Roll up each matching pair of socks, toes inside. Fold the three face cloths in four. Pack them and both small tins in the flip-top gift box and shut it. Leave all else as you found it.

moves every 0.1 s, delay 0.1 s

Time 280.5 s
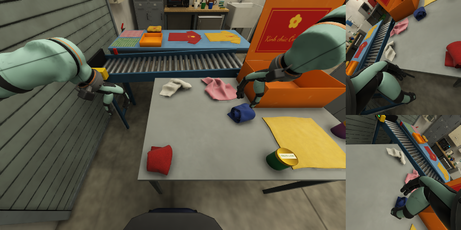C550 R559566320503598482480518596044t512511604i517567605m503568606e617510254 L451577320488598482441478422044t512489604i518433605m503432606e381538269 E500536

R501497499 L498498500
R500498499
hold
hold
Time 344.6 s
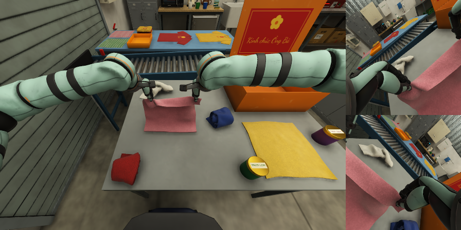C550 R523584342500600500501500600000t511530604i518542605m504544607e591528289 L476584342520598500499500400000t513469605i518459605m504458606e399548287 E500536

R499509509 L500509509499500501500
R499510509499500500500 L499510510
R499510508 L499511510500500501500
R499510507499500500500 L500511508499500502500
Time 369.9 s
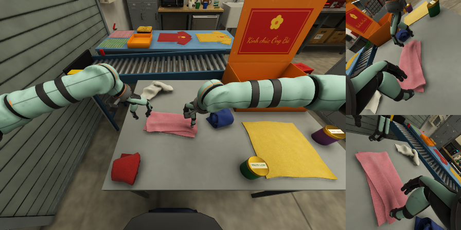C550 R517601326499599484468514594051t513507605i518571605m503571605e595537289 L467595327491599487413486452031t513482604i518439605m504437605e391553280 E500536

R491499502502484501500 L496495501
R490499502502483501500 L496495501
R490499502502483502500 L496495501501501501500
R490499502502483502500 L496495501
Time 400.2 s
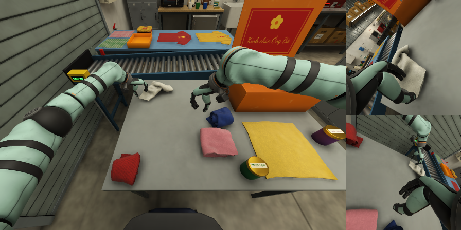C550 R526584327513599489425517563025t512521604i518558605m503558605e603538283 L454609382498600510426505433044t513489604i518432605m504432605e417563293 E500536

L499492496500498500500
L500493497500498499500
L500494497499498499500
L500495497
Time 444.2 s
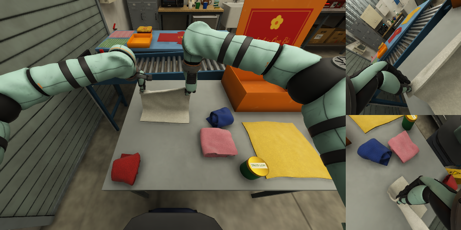C550 R517580353494577564500564423000t511537605i518540605m503543606e572534297 L465585360499600503499503400000t512471605i518459605m503457606e405542290 E500536

R500512504 L500513507
R501512504501501500500 L500513507499501500500
R501512503 L500512506498501500500
R500511502 L500511505
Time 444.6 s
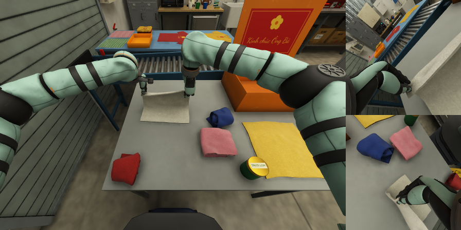C550 R516587355494577564500564423000t511537605i518540605m503543606e570538297 L464592364500600501497501400000t512471605i518459605m503457606e407546291 E500536

R500510502500501499500 L501509504498500500500
R501508501 L500507502498500500500
R500507499 L500506501498501500500
R500506497 L500505499497501500500
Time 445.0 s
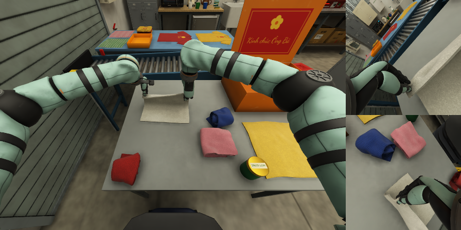C550 R516592357496577564500564423000t511537605i518540605m503543606e569541298 L464597366500600498497498400000t512471605i518459605m503457606e409549292 E500536

R500505495e499501500 L500503496496500500500
R500504492 L500502494495500500500
R500503489 L499502493493500501500
R500503487 L499502491492500501500
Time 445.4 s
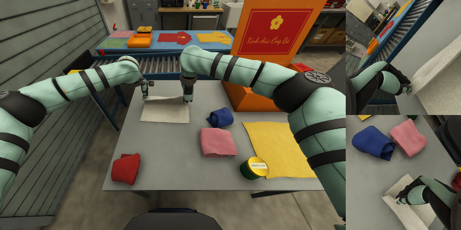C550 R516595356496576564500564423000t511537605i518540605m503543606e570542298 L464599365500600493496493400000t512471605i518459605m503457606e410550292 E500536

R500503487500500499500 L500501491492500500500
R499503487 L500501491492500500500
R499504487 L500502490493500501500m502516491
R500505488 L500502490493500501500
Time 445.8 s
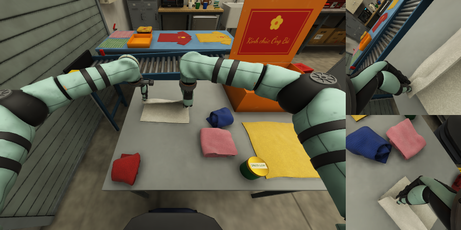C550 R516597351496576565500565424000t511537605i518540605m503543606e573542297 L464601362499598481496481402000t512471605i518459605m503457606e411549293 E500536

R500505488 L500502491493500500500
R500506488499501500500 L499502491493500500500
R499507488 L499503489493501501500m501516490
R499506488 L500502489494501500500
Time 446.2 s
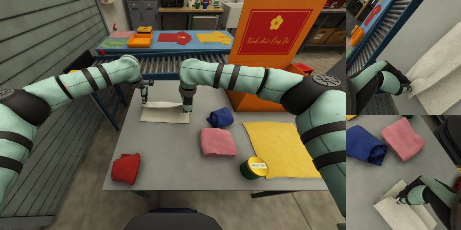C550 R515600345497576564500564423000t511537605i518540605m503543606e575543297 L464603357499595469496469405000t512471605i518459605m504458606e412549293 E500536

R500506488 L500502490494500500500
R500506488500501500500 L500502491494500500500
R500505490 L500502491495501501500
R500504492 L500501492496501501500
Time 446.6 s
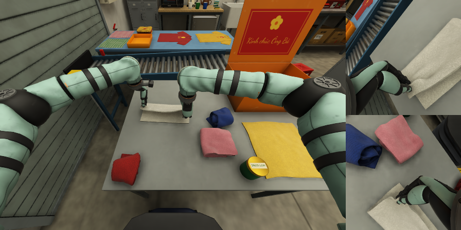C550 R515604340497576564499564424000t511537605i518540605m503543606e577544297 L463605353498592460496460408000t512471605i518459605m504458606e413550294 E500536

R500503493 L500500494497500500500
hold
hold
hold
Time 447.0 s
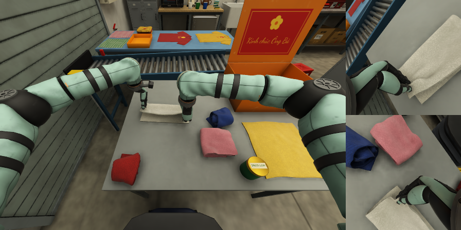C550 R515605338498576564499564423000t511537605i518540605m503543606e577545296 L463605351498590456495456410000t512471605i518459605m504458606e413550294 E500536

hold
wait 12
R500502498 L500502499
R500506496 L500506499
R500508496 L500509499
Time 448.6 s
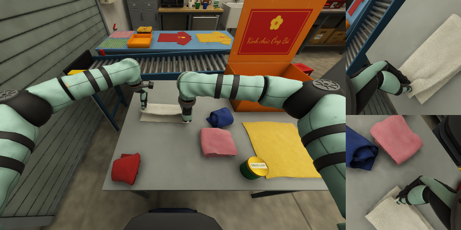C550 R515606338498577564499564423000t511537605i518540605m503543606e577546297 L463607351498590456495456410000t512471605i518459605m504458606e413550294 E500536

R501509496 L500510498
R501508496 L500508498
R500506496 L500506499
R500503497
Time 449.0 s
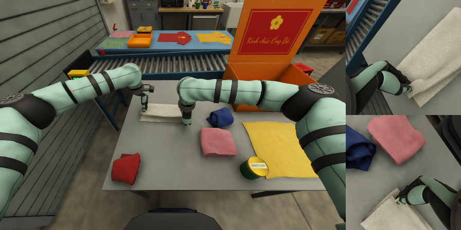C550 R515611336498577564499564423000t511537605i518540605m503543606e578548296 L463611351498590456495456410000t512471605i518459605m504458606e413553294 E500536

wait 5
Rt507539476i496477486m501485491 Lt506459475i496525485m501514491
Rt505524488i498488494m501494495 Lt504473487i498512493m500504495
Rt502500498i500505499m500506498 Lt501497497i500492500m500490499
Rt501487500i500514501m500511499 Lt501509499i500483500m500484500
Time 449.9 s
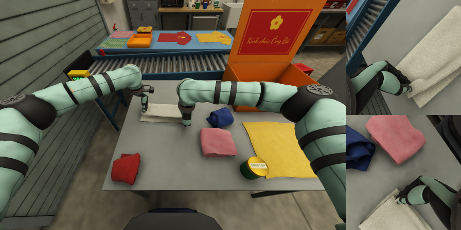C550 R515611336498577564499564423000t511537605i518540605m504544606e578549296 L463612351498590456495456410000t512471605i518459605m503457606e413553294 E500536

Rt502485500i500514500m500510500 Lt501511500i499482500m500486500
Rt502485500i499512500m500508500 Lt500511500i499487500
Rt501494499i499508499 Lt500504500i499496500m500498500
Rt500499500
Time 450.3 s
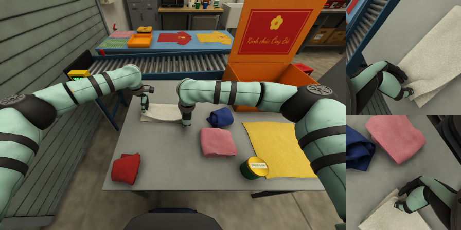C550 R515611336498577564499564423019t513524605i518554605m503556605e578549296 L463612351498590456495456410026t513480604i518441605m503441605e413553294 E500536

Rt500502500i499503500m501500500
Rm501498500 Li500501500
Ri499501501
Ri500500501m501497499 L501497499
R500498498i500499501m501496499
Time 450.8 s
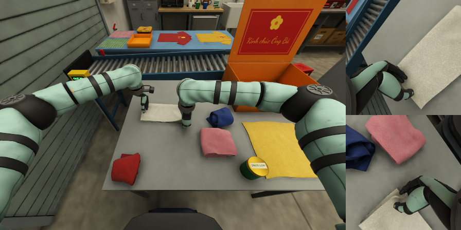C550 R515611336498577564499564423022t513524604i517558605m503558606e578549296 L463612351498590456495456410027t513480604i517441605m503441605e413553294 E500536

Rm501496499 L500497499
R501498499i500499500m500495499
hold
R500498499
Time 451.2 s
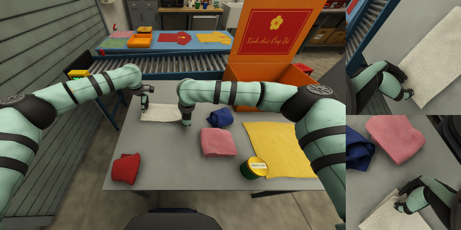C550 R515611336498577564499564423020t513524604i518556605m504557605e578549296 L463611351498590456495456410026t513480604i517441605m503441605e413553294 E500536

Ri500501501
hold
Rm501497499
hold
R501498497t499495500i499507500m500503499 L500497499
R502498494t499490500i499514500m500510499 L500495498
R502498491t500485500i499521499m500517499 L500493498
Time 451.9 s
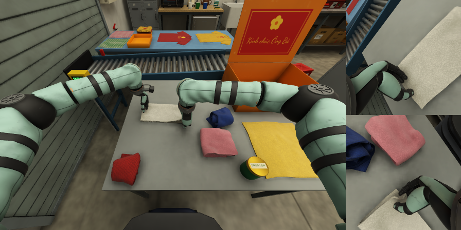C550 R515611336498577564499564423020t513523604i518555605m504555605e578549296 L463611351498590456495456410026t513480604i517441605m503441605e413553294 E500536

R502498489t500487500i499521498m501517499 L500491498501500500500
R503498488i499516498m501512499 L500490498
R503498487m501506499 L500490497501500500500
R502499488t500499500m501503500 L500489497502500500500
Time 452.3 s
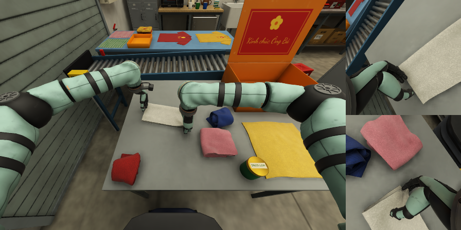C550 R516611331498576565499565424056t512508604i517576604m503576604e580548296 L463608351498590457495457410026t513480604i517441605m503441605e412551293 E500536

R502499490i500505500m501501501 L500488497
R501497492500501500500i500503500m501499501 L499487497502501500500
R500495494499502500500m501498501 L497486495503502500500
R499492496499504500500i500501501m501497501 L494484492504503500500
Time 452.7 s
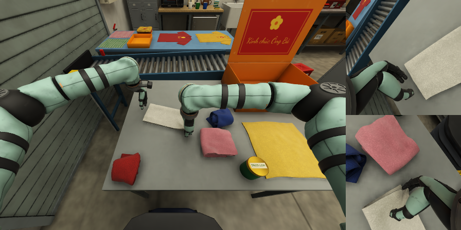C550 R516610327498577564498564423058t512507604i518577604m503577605e582547295 L463603350497592460494460408026t513480604i517441605m503441605e410549293 E500536

R498488497498507499500i500499501m501496501 L492482489505505499500
R497486497498509499500i499497501m501496500 L490481486506507499500
R496485497498510499500i499496500m500496500 L488481484506508499500
R496485498497511500500i500496500 L487481484506509499500
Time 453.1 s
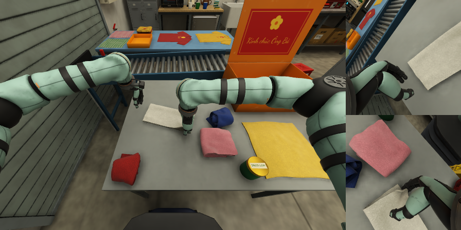C550 R516605326506578562490562422055t512507604i518576605m504573605e580543296 L459596345495595469486469406026t513480604i517441605m503441605e402545288 E500536

R496486499497511500500i500496500 L488483485505509499500
R496488499497511500500i500497500 L489486485504508499500
R495489500496511500500i500497500 L489488486504507499500
R494491502496511501500 L489489486504507499500
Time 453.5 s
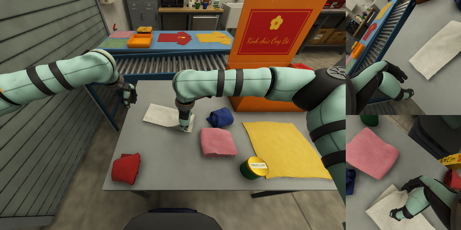C550 R514601326515581557479559422052t512507604i518573605m504571605e577538296 L454590340493597477475476406026t513480604i517441605m503441605e393543281 E500536

R494491504496512502500i500499500 L489489486503507499500
R493491506495513503500m499501500 L489490486503506498500
R492492507494513503500i500501500 L489491486503506498500
R491492508494513504500 L489491486503507499500
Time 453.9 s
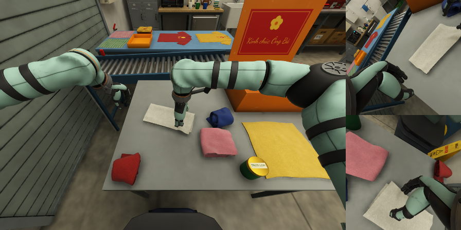C550 R511597328524586545461551424051t512507604i518571605m503571605e573536297 L448586334494599484464483408026t513480604i517441605m503441605e385541274 E500536

R491492509494514504500 L489491486503507499500
R491493509494514505500 L489492486502507499500
R491493509495514505500 L489492485502506499500
R492494509495513505500 L490492485502506498500
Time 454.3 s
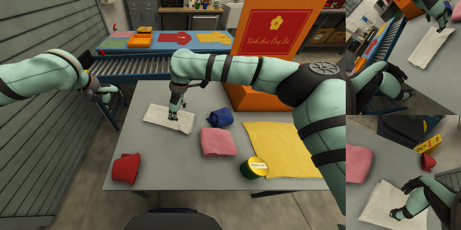C550 R507595332526591531442541430052t512507604i518572605m503572605e568537298 L443583328494599489454488412026t513480604i517441605m503441605e379539265 E500536

R492495509495513505500 L490494486502507498500
R493496509496513505500 L490494486502506499500
R493497509497513505500 L490495486501506499500
R494497508497512506500e495503501 L490495486501506499500
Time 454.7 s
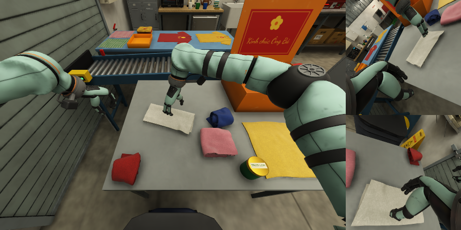C550 R503593336525595520428532439052t512507604i518572605m503572605e564538298 L439581323495600493447492416026t513480604i517441605m503441605e374537256 E500536

R494498507498512506500e497504501 L490495485501505499500
R495499507498513506500e499510501 L489495485501505499500
R495499507498514507500e501513501 L489496484501506499500
R495500506498514507500 L489497483501506499500
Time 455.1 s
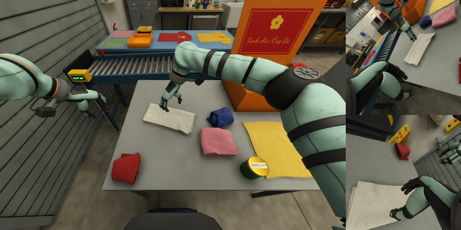C550 R500593340519598511413522455052t512507604i518572605m503572605e564540299 L433579316497600496438495421026t513480604i517441605m503441605e371533247 E500536

R495500507498515507500 L489496483501506499500
R495500507499515508500 L489496484501506499500
R496501507499514508500 L490497484500506499500
R496501507499514508500 L490497484500506499500
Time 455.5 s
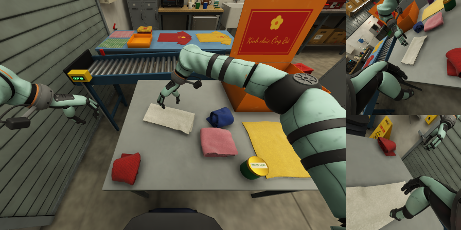C550 R496594343510599504404511475052t512507604i518572605m503572605e566543299 L428578309498600499431497427026t513480604i517441605m503441605e370527236 E500536

R497501506499514507500 L490497485501505499500
R497500505499512507500 L491497486501504499500
R497500504499511506500 L492497487500504500500
R497500504499510505500 L493497489500504500500
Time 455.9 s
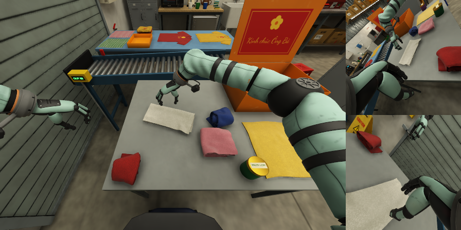C550 R494595346500600501400500495052t512507604i518572605m503572605e569546299 L424577303499600500426500433026t513480604i517441605m503441605e371521227 E500536

R498500503499508504500 L495497491500503499500
R499500502500505503500 L497498493500502500500
R500499500500502502500
L500498498
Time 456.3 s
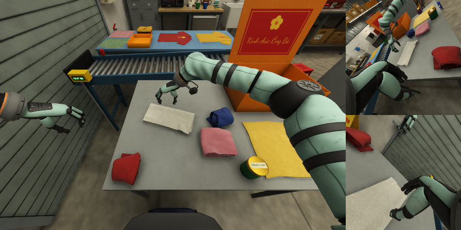C550 R493595348495600500400495505052t512507604i518572605m503572605e571547298 L421577300500600500423500436026t513480604i517441605m503441605e372519222 E500536

hold
hold
R503505495500504500500
R505513491500508500500
R507518490501510500500
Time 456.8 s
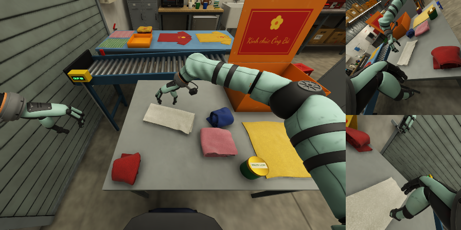C550 R493596347495600500400495508052t512507604i518572605m503572605e572547298 L421577300500600500423500436026t513480604i517441605m503441605e372519222 E500536

R507519489501510500500e513499497
R506518490500509500500
R505517492500508500500
R503515494500505500500
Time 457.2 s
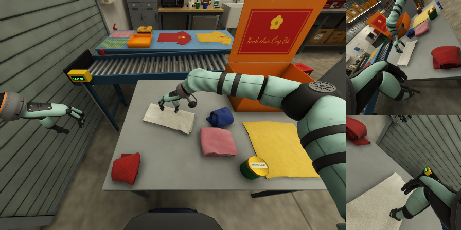C550 R495605343495600502403495523052t512507604i518572605m503572605e578547297 L421577300500600500423500436026t513480604i517441605m503441605e371519222 E500536

R502511496500503500500
R502510497
R502508498500501501500
R502506498500501501500
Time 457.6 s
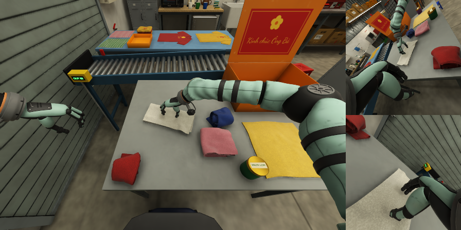C550 R496611342495600502404495528052t512507604i518572605m503572605e579549296 L421577300500600500423500436026t513480604i517441605m503441605e372519222 E500536

R502505498500501500500
hold
hold
hold
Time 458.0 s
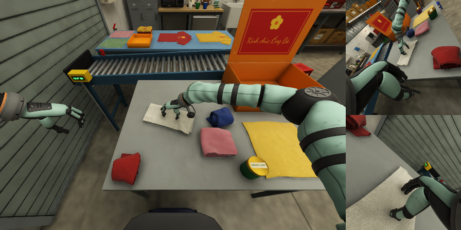C550 R497614341495600502405494529052t512507604i518572605m503572605e580550296 L421577300500600500423500436026t513480604i517441605m503441605e372519222 E500536

R500499499t500505500i500495500m500495500
R500500499
R501501499t500505500i500495500m500495500
R501501499t500504500i500495500m500495500
Rt500504500i500495500m500495500
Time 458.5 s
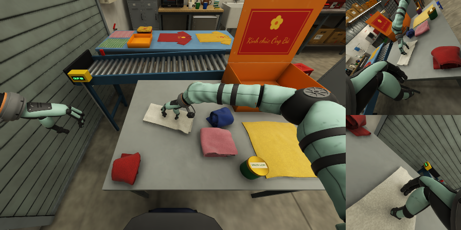C550 R497615342495600502405494529044t512511605i518567605m503567605e579551296 L421577300500600500423500436026t513480604i517441605m503441605e372519222 E500536

Rt500504500i500495500m500495500
R501501499t500504500i500495500m500495500
Rt500505500i500495500m500495500
R500501499i500495500m500494500
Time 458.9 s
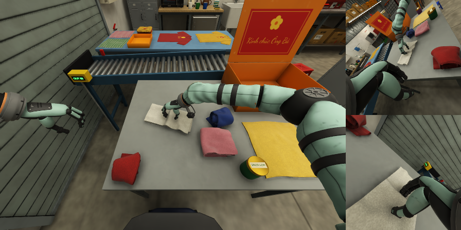C550 R497615342495600502405495529037t512513605i518562605m503562605e579551296 L421577300500600500423500436026t513480604i517441605m503441605e372519222 E500536

Rt500505500i500495500m500494500
Rt501505500i500495500m500494500
R501502498t501505500i500494500m500494500
Rt501506500i500494500m500494500
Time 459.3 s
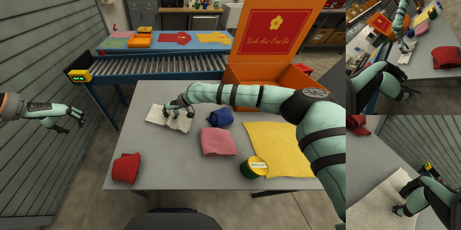C550 R496615342495600502405495529026t512516605i517556605m503555606e579551297 L421577301500600500423500436026t513480604i517441605m503441605e372519222 E500536

R501501499t500506500i500494500m500494500
Rt501506500i500494500m500494500
Rt500507500i500494500m500494500
Rt500507499i500493499m500493499
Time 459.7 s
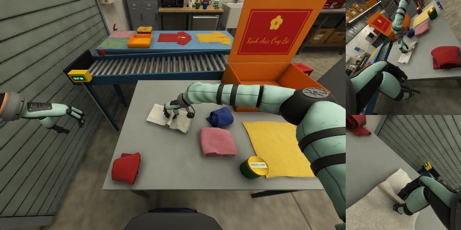C550 R496615342495600502405495529016t512520605i518549606m503549606e579551297 L421577301500600500423500436026t513480604i517441605m503441605e371519223 E500536

Rt500503500i500492499m501492499
Rt500503499i500492498m501492498
Rm500498498
Rt501513497i499493497m500495497
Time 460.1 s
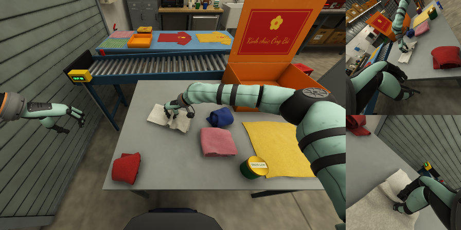C550 R496615342495600502405494529011t512520605i518544606m503544607e579551297 L421577301500600500423500436026t513480604i517441605m503441605e372519222 E500536

Rt503529490i498484492m501490494
Rt505541481i497476486m501485492
Rt506541478i497473484m501484491
R501502498t506538479
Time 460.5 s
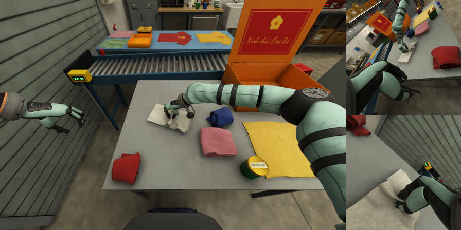C550 R496615342495600502405494529004t512526604i518543606m505543606e579551296 L421577300500600500423500436026t513480604i517441605m503441605e372519222 E500536

Ri497473484
R502502499t506539478i496472483m501483490
hold
hold
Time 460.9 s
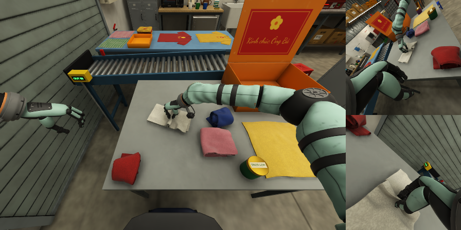C550 R496615342494600502405494529003t512527604i518543606m503542606e579551297 L421577300500600500423500436026t513480604i517441605m503441605e372519222 E500536

hold
Rm501483490
R502501499
hold
R501502499i496472482
Rt506540477
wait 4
R502501499
hold
hold
hold
R501502498
hold
hold
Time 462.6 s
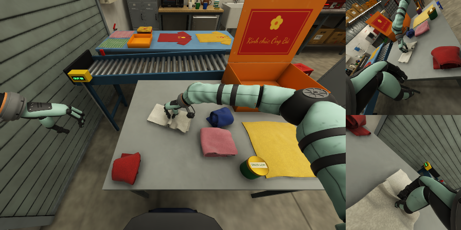C550 R496615342495600502405494529003t512527604i518542606m504542606e579551296 L421577300500600500423500436026t513480604i517441605m503441605e372519222 E500536

hold
R501497499
R502495499
R502492499500500499500
R501488498
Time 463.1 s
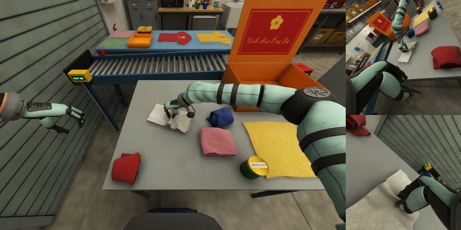C550 R497614342495600502405495529003t512527604i518542606m504542606e580550296 L421577300500600500423500436026t513480604i517441605m503441605e372519222 E500536

R501486498499500499500m502483490
R501485498499500499500
R501485499500500499500m502483490
R501486498500500499500i496472482
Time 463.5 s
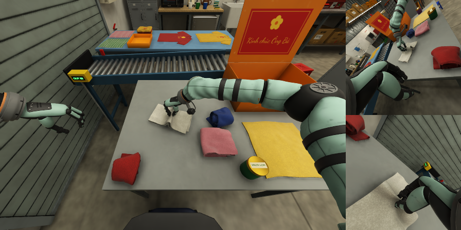C550 R497610341496600501405496529003t512527604i518542606m503542606e580547296 L421577300500600500423500436026t513480604i517441605m503441605e372519222 E500536

R501487498
R501488499499500499500
R501490499
R501492499
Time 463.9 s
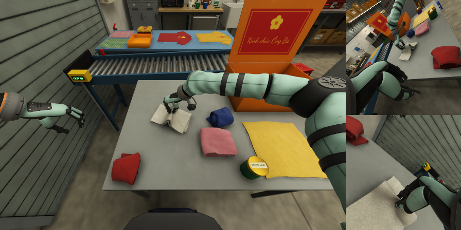C550 R497604341498600500404498530003t512527604i518542605m503541606e580543296 L421577300500600500423500436026t513480604i517441605m503441605e372519222 E500536

R501495499
hold
hold
hold
R501493498500500499500
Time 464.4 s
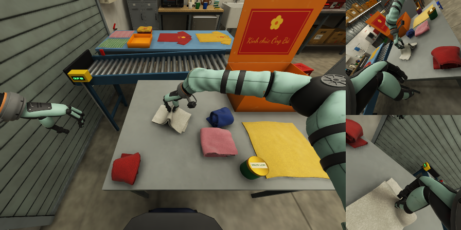C550 R497602341498600500404499530003t512527604i518542605m503541606e580543296 L421577300500600500423500436026t513480604i517441605m503441605e372519222 E500536

R501487497500499498500
R502484497499498497500
R502481497499498497500
R502480497499499496500
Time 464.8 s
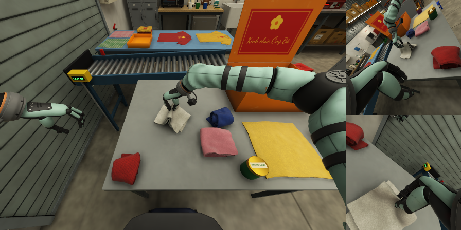C550 R497598341501600499404501528003t512526604i518542605m503541606e579540296 L421577300500600500423500436026t513480604i517441605m503441605e372519222 E500536

R503481497499499495500e493485500
R503482496499498495500e493487500
R503484496499497495500e493490500
R504487495498497495500
